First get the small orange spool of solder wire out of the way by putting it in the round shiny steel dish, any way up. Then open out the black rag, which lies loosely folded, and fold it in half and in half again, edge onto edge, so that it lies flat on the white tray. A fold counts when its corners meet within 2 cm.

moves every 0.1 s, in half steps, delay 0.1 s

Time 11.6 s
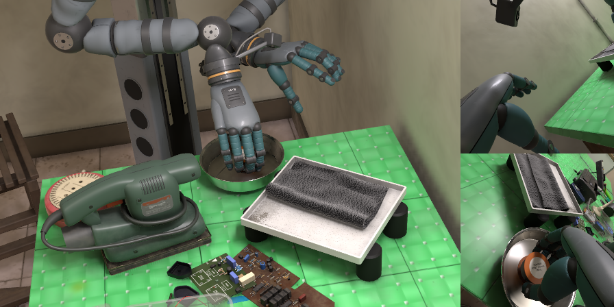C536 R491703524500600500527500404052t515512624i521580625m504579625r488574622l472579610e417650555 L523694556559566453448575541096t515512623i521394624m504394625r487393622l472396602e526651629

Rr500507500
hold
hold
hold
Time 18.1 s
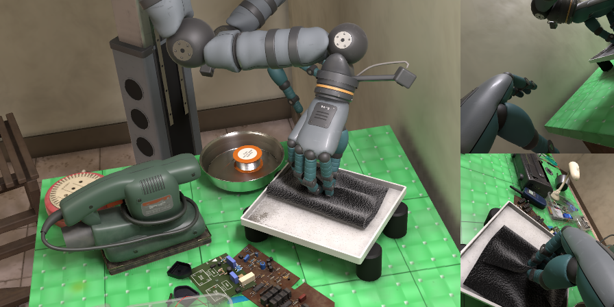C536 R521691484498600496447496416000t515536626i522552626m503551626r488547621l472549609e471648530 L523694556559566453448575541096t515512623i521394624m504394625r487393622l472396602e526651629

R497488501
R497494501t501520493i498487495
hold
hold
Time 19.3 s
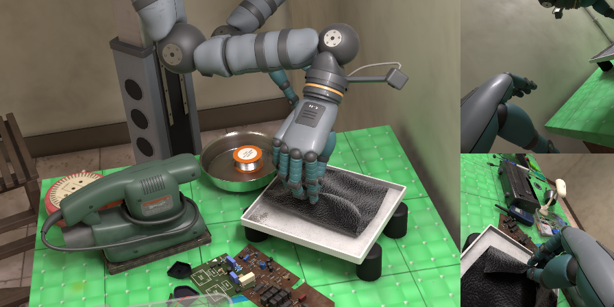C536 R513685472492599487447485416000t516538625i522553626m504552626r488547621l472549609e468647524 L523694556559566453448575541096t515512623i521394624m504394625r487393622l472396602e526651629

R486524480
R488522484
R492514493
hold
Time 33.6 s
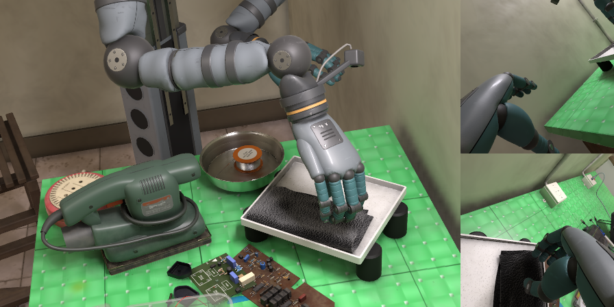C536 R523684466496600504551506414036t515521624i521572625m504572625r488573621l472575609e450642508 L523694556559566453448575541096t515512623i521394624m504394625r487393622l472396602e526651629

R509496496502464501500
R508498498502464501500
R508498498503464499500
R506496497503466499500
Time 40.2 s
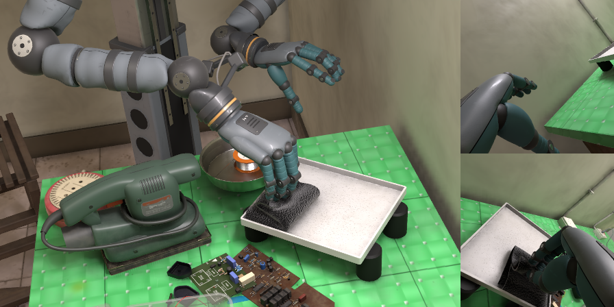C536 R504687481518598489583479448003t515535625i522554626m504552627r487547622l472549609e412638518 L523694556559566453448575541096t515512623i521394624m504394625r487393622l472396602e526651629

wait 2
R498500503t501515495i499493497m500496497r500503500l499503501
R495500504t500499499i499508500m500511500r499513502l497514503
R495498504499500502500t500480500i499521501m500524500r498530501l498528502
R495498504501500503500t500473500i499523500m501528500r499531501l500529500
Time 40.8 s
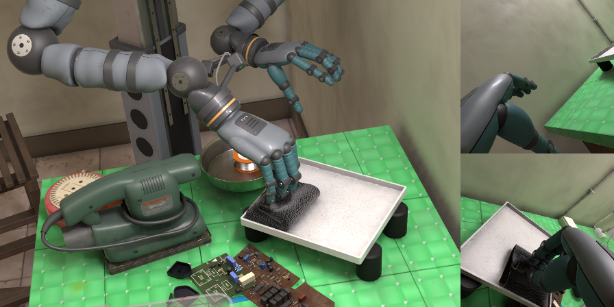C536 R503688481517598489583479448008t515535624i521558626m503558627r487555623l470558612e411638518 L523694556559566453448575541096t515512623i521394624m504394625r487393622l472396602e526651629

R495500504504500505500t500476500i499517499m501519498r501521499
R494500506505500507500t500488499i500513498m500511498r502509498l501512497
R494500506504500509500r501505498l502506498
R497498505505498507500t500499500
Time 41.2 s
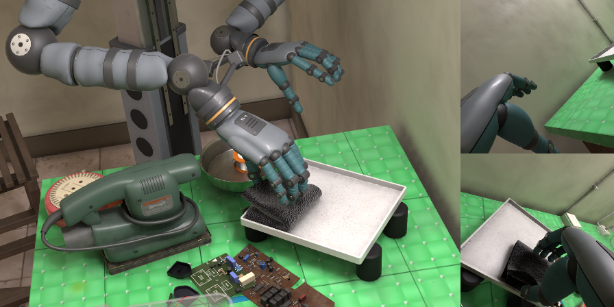C536 R502688482513599492583485447058t515509624i521582626m504582625r487582622l470584610e411637517 L523694556559566453448575541096t515512623i521394624m504394625r487393622l472396602e526651629

R494500510505498507500i500501500m500501500
R486506517506500510500l501501500
R479506525506500510500
R477504528504500509500
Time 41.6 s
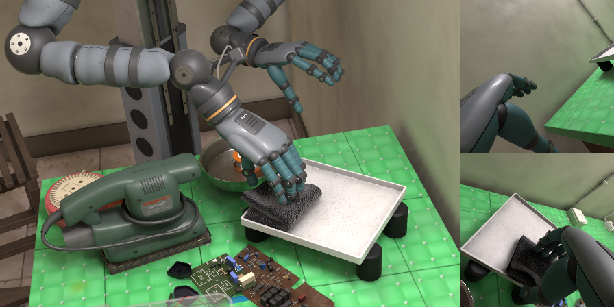C536 R500689485506600496585493447060t515509625i521584625m504584625r487585621l472587609e412636515 L523694556559566453448575541096t515512623i521394624m504394625r487393622l472396602e526651629

R475502532503500506500
R473500528504500505500
R474498513502500504500
R475498495502500504500e484476488
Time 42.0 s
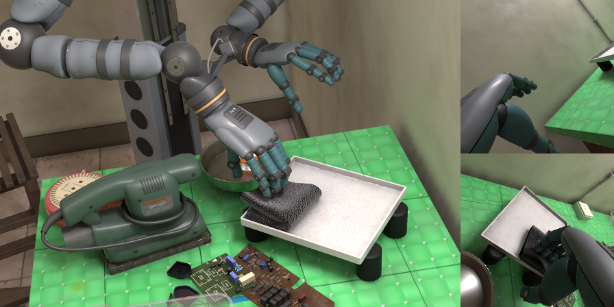C536 R494689490501600499585498447060t515509625i521584625m504584625r487585621l473587609e408634517 L523694556559566453448575541096t515512623i521394624m504394625r487393622l472396602e526651629

R472498480e483470481
R470500472e482468483
R473500471
R476494473
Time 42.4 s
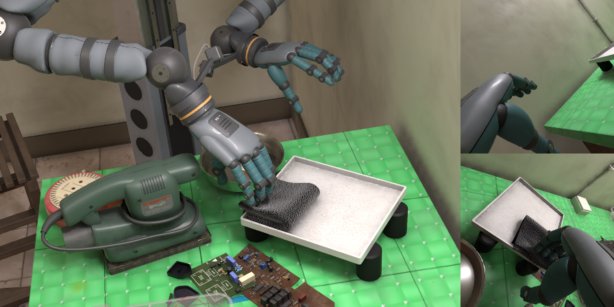C536 R488689485500600500585500447060t515509625i521584625m504584625r487585621l473587609e404628514 L523694556559566453448575541096t515512623i521394624m504394625r487393622l472396602e526651629

R485478482
R497458494498500499500
R517442507496500495500
R537432516493500489500
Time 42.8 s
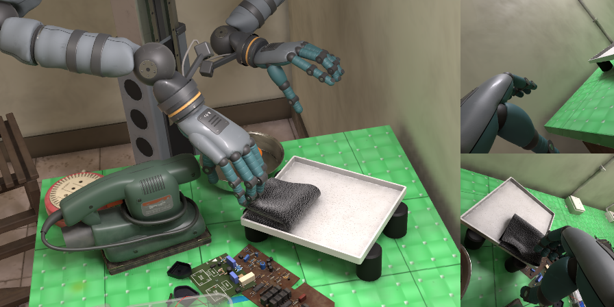C536 R486683482501600499585499447060t515509625i521584625m504584625r487585621l473587609e401622511 L523694556559566453448575541096t515512623i521394624m504394625r487393622l472396602e526651629

R549426519490500485500
R553428521490500485500
R545442518492500486500
R532460513494500490500
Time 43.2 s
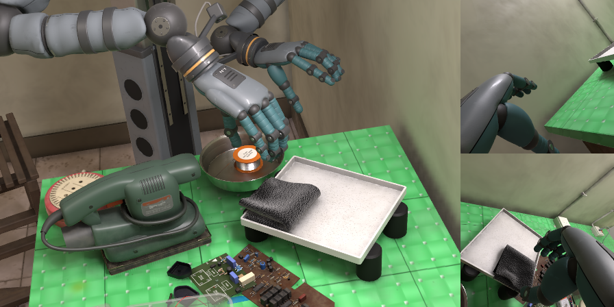C536 R497667485512599492584486447060t515509625i521584625m504584625r487585621l473587609e403624510 L523694556559566453448575541096t515512623i521394624m504394625r487393622l472396602e526651629

R514480508
R502494504
hold
hold
R504518498503500506500t500505500i500494500m500494500r500494500l500495500
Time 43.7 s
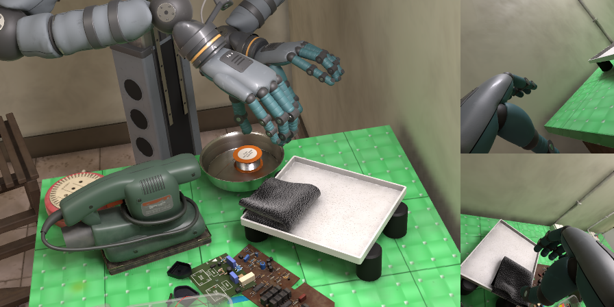C536 R500664486515598491583483448060t515509625i521584625m504584625r487585621l473587609e406626509 L523694556559566453448575541096t515512623i521394624m504394625r487393622l472396602e526651629

R507538492506500513500t500511500i500489500m500489500r500489500l500489500
R510548487510500515500t500511500i500489500m500489500r500489500l500489500
R510552487511500518500t500503500i500499500m500499500r500494500l500494500
R510552487511500518500t500508498i500496499m500498499l500498500
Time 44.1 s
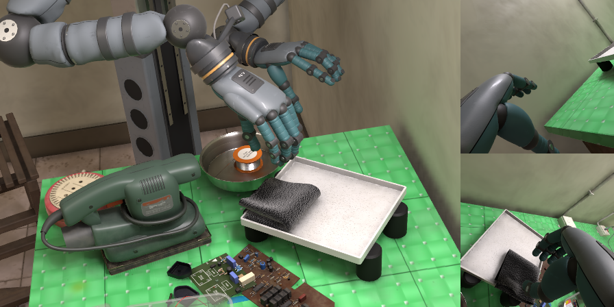C536 R501672484505600497585494447040t515519625i521574625m504574625r487574621l473576609e410628507 L523694556559566453448575541096t515512623i521394624m504394625r487393622l472396602e526651629

R507552488511500518500t500502500i500498500m500498500
R506546490508500514500t500503500m500497500
R506538494506500510500t500499500
R504530498503500506500
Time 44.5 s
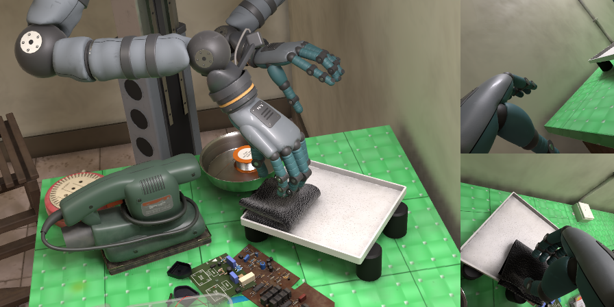C536 R502683481493600504585508447036t515522624i521572625m504572625r487573621l473575609e419632505 L523694556559566453448575541096t515512623i521394624m504394625r487393622l472396602e526651629

R500522500
R502512501
R504504500t500500501
R505500498499500497500
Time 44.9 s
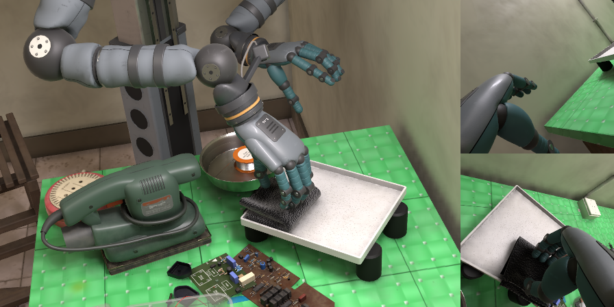C536 R503688481491599505584511447036t515521624i521572625m504572625r487573621l473575609e421634506 L523694556559566453448575541096t515512623i521394624m504394625r487393622l472396602e526651629

R505502498497500494500
R502508501491502488500
R498512503489502482500
R501508503490500485500
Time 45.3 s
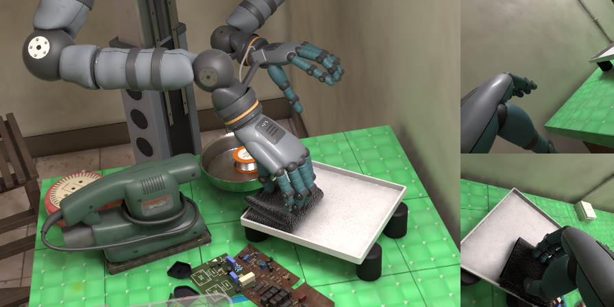C536 R504689480497600501584503446036t515521625i521572625m504572625r487573621l473575609e420635507 L523694556559566453448575541096t515512623i521394624m504394625r487393622l472396602e526651629

R508504502
R511502501499500497500
R511498501
R506492501
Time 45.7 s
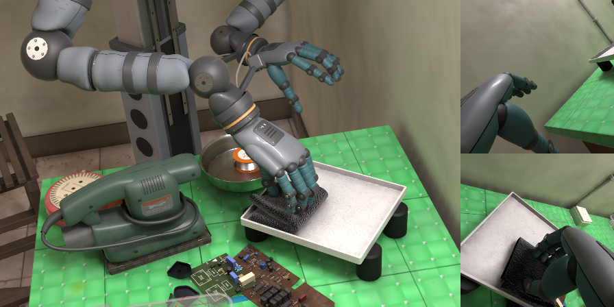C536 R506690480503600498584497447036t515521625i521572625m504572625r487573621l473575609e419637510 L523694556559566453448575541096t515512623i521394624m504394625r487393622l472396602e526651629

R502482501
R499468502
R498458503498500499500
R494444510496500495500
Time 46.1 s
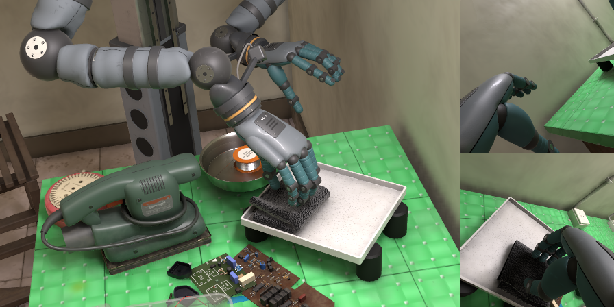C536 R506685480503600498584496447036t515521625i521572625m504572625r487573621l473575609e419636508 L523694556559566453448575541096t515512623i521394624m504394625r487393622l472396602e526651629

R487434518495500493500
R481428526493500489500
R479428529492500486500
R482442524494498490500
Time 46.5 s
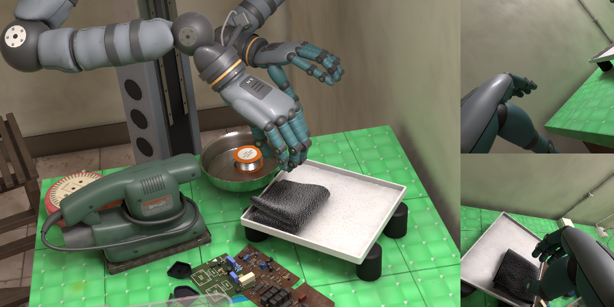C536 R504671483510599493584488447036t515521625i521572625m504572625r487573621l473575609e413631508 L523694556559566453448575541096t515512623i521394624m504394625r487393622l472396602e526651629

R487462518497498494500
R494482510498500496500
hold
hold
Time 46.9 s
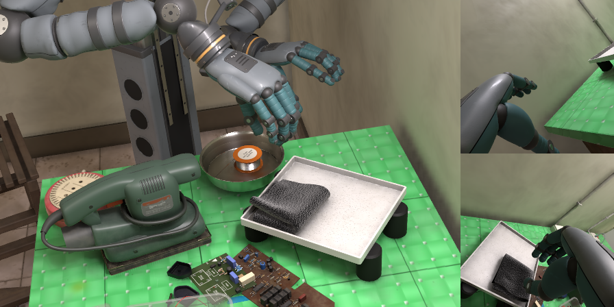C536 R501664486515598491583482448036t515521625i521572625m504572625r487573621l473575609e407627508 L523694556559566453448575541096t515512623i521394624m504394625r487393622l472396602e526651629

hold
hold
hold
hold
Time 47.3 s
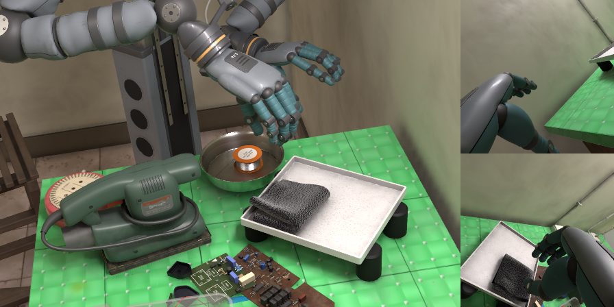C536 R501664486515598491583482448036t515521625i521572625m504572625r487573621l473575609e407627509 L523694556559566453448575541096t515512623i521394624m504394625r487393622l472396602e526651629

hold
hold
hold
hold
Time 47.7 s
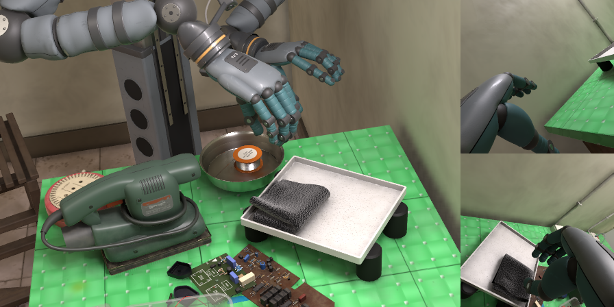C536 R501664486515598491583482448036t515521625i521572625m504572625r487573621l473575609e407627509 L523694556559566453448575541096t515512623i521394624m504394625r487393622l472396602e526651629

done
